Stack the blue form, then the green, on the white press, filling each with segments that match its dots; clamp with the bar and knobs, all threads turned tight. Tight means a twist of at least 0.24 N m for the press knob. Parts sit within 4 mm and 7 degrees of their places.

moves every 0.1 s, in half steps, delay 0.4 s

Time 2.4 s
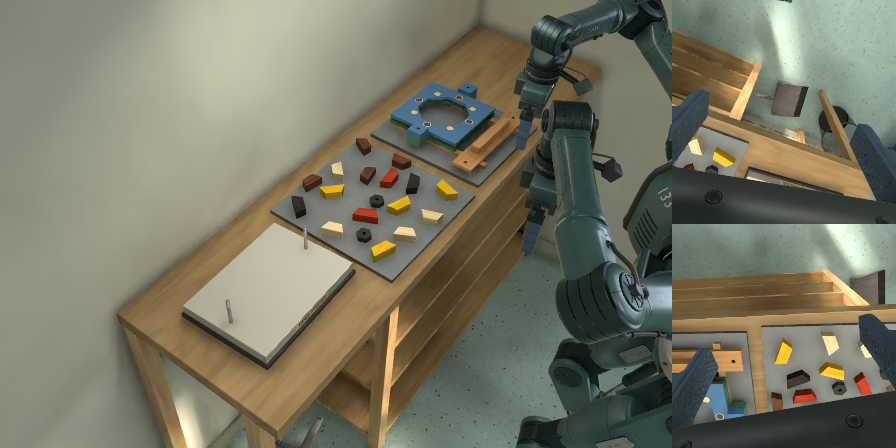C544 R600714538500600501455500411110e658672584 L586704457500600501456501410110e582664383

hold
B501501500
B504504501
B508508501
B512513502
B516517502
B520521503
B524524504
B527527505
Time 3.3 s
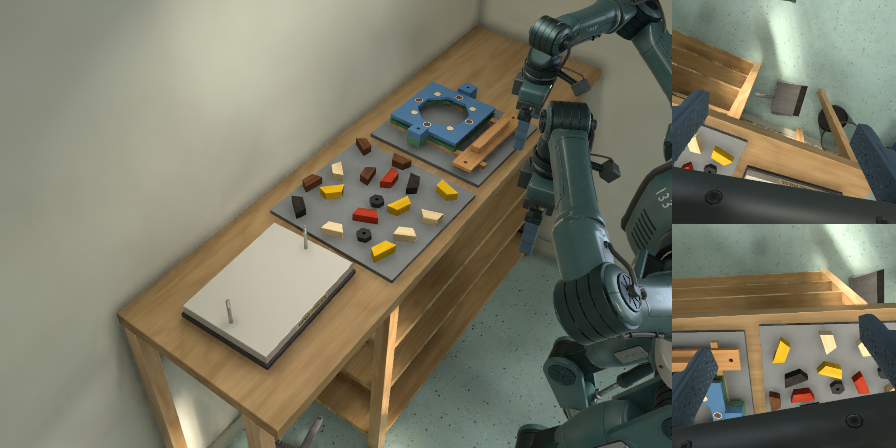C544 R598714538500600501455500411110e655672584 L584704457500600501456501410110e581664383

B529530505
B532533505
B535536505
B536537505
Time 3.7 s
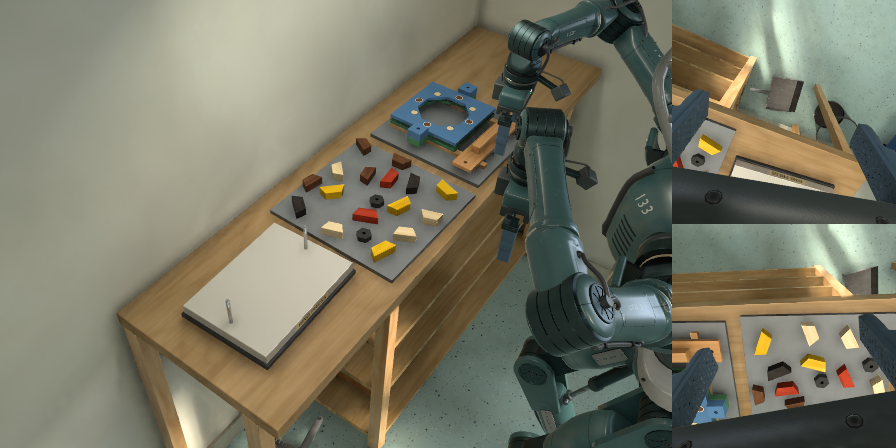C544 R587714533500600501456500410110e643672580 L573704452500600501457500410110e570664378

B537538506
B538539506
B538539506
B538540506
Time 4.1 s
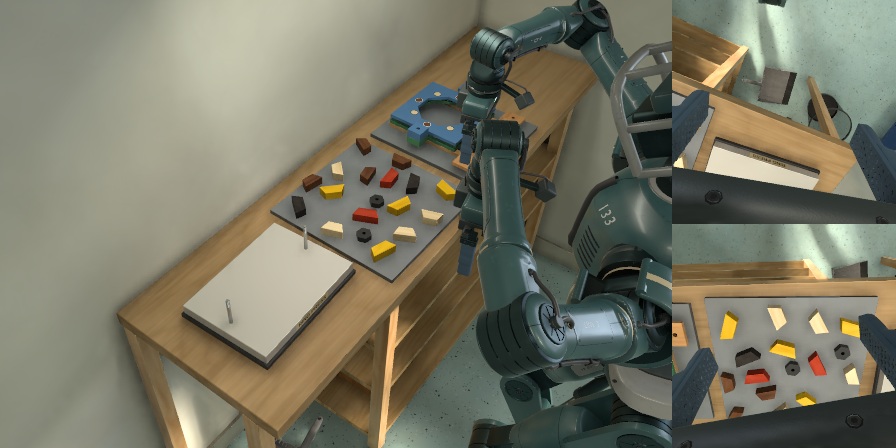C544 R567714525500600501457500410110e624672573 L556704444500600501458501409110e554664370

B537539506
B537538506
B535536505
B534535505
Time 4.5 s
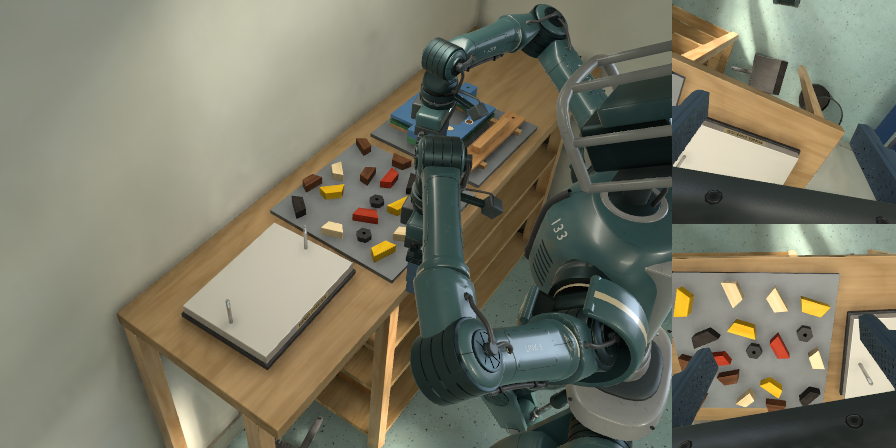C544 R545714516500600501459500409110e600672564 L534704434500600501460501408110e534664360

B531532505
B529530505
B526527504
B523523504
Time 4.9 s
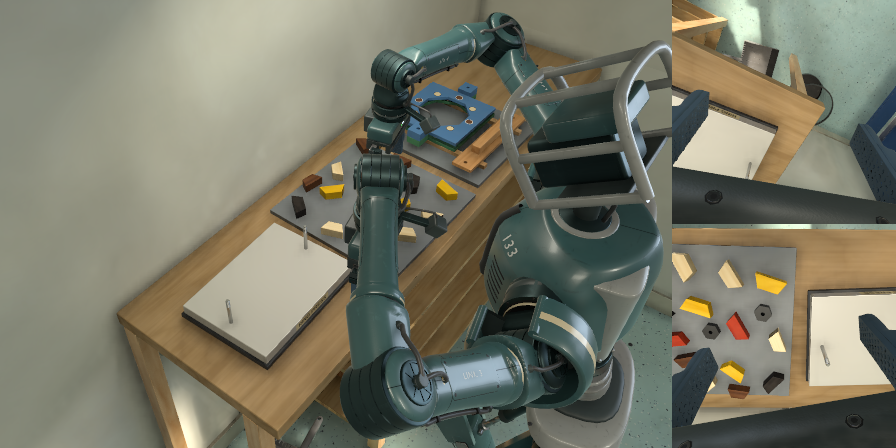C544 R522714506500600501460501408110e577672555 L513704424500600501462501408110e514664350

B520520503
B515516502
B511512502
B507507501
